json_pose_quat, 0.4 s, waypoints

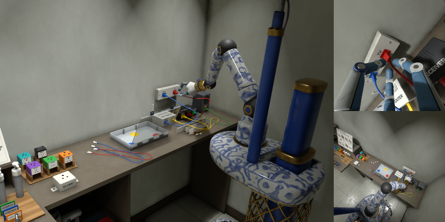R 702 -123 970, 88 10 -46, -46 -3 -89, 18, tips 0 -17 147, 15 9 147, -14 9 147. Base. Camera -652 1164 1556, 70 -61 -36, -64 -77 5
{"arm": {"position": [0.702, -0.123, 0.970], "rotation": [0.390, -0.632, 0.577, -0.341], "gripper": 0.018, "thumb": [0.000, -0.017, 0.147], "index": [0.015, 0.009, 0.147], "middle": [-0.014, 0.009, 0.147]}, "base": [0.000, 0.000, 0.000]}

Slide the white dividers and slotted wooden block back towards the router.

{"arm": {"position": [0.688, -0.124, 0.982], "gripper": 0.019, "thumb": [0.000, -0.017, 0.146], "index": [0.016, 0.009, 0.147], "middle": [-0.015, 0.009, 0.146]}}
